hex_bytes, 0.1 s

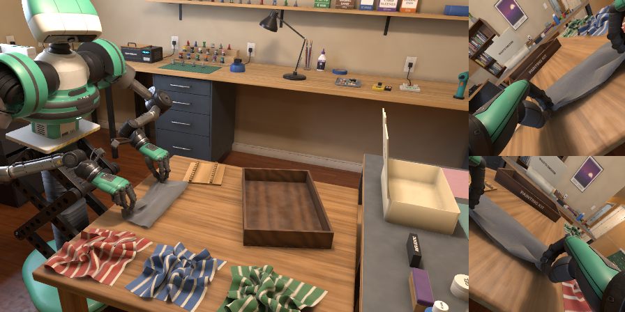R -317 651 986, 27 96 -6, 93 -28 -22, 0, tips 17 44 122, 23 56 125, 6 54 123, -10 43 56, -22 42 51. L -246 650 1186, 23 96 -13, -87 27 42, 0, tips 15 -40 123, 23 -53 125, 7 -52 124, -10 -43 56, -22 -42 51. Base. Camera 1425, 2 42 91, 100 -4 0

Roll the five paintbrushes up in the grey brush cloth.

80A7F580B8197F37FCFFF7F378D83380984881D80684781D8037FD81A8047F581A80080680C7D77FE800FFF7F38668268067AB8148087AC812805813815806808812800800800
